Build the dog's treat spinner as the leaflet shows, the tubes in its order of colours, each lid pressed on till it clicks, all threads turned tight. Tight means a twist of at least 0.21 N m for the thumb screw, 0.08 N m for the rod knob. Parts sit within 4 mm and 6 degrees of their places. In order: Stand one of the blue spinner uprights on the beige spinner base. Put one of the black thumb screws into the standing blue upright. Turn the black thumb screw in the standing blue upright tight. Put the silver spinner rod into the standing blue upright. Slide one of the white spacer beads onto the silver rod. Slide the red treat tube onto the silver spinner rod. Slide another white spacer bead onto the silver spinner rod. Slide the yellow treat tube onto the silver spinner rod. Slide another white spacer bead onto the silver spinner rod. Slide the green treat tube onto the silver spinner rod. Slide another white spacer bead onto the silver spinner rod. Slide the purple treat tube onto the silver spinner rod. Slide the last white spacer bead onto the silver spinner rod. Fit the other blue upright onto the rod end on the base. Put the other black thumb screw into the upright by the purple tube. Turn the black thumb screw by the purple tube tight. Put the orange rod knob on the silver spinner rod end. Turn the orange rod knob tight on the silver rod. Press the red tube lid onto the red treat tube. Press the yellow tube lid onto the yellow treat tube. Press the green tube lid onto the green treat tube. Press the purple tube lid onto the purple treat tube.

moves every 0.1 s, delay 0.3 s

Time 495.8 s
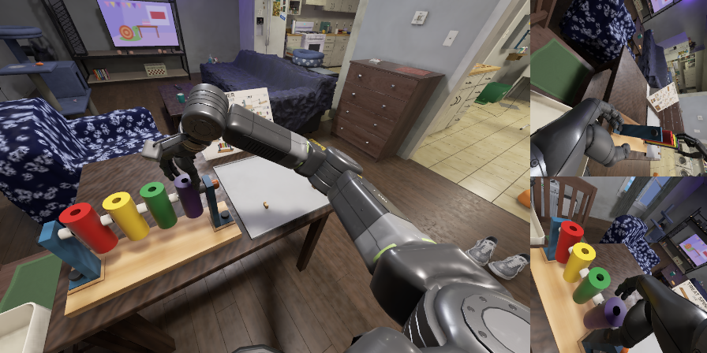C541 R453582341501600502413500550061t515508624i524584625m506585625r490541559l478541553e544569337 L346595267587500549540443428034t515478624i523428626m506428625r490460566l479461559e377579179 E471536

Rr500500502
hold
Rr500500501l501500501
E509500
E531500
E559500
E576500
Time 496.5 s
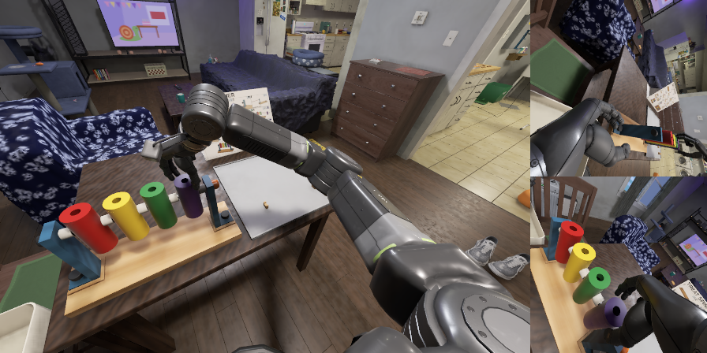C541 R453582341501600502413500550060t515509624i524584625m506585625r490541566l478540559e544569337 L346595267587500549540443428034t515478624i523428626m506428625r490460566l479461559e377579179 E471536

E573500
E549500
hold
hold
hold
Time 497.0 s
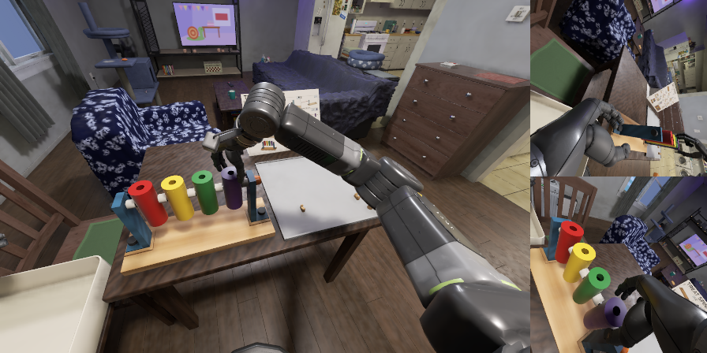C541 R484582349502600501430500571060t515509624i524584625m506585625r490540566l479540559e571569321 L362594307597500524519443420034t515478624i523428626m506428625r490460566l479461559e368578213 E487536

hold
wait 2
R497486499t500499500i500501500m501501500
R491472498
R479460495m500501500
R467459493e464469510
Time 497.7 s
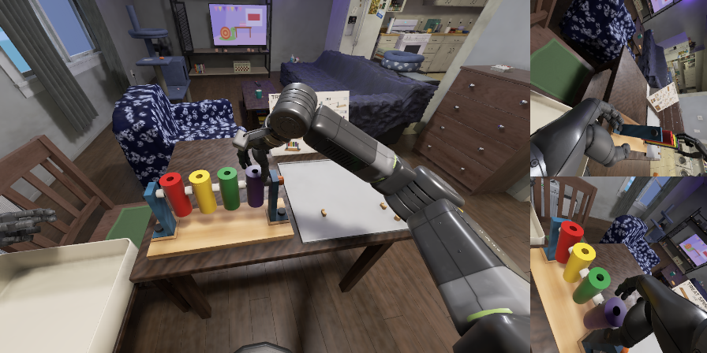C542 R495582350502600501436500577060t515509624i524584625m506585625r490540566l479540559e579569315 L369594318599500515512443419034t515478624i523428626m506428625r490460566l479461559e367578225 E492536

R455466491499500501500e456470508
R450480490
R450503490
R454522491500500501500
R462530493
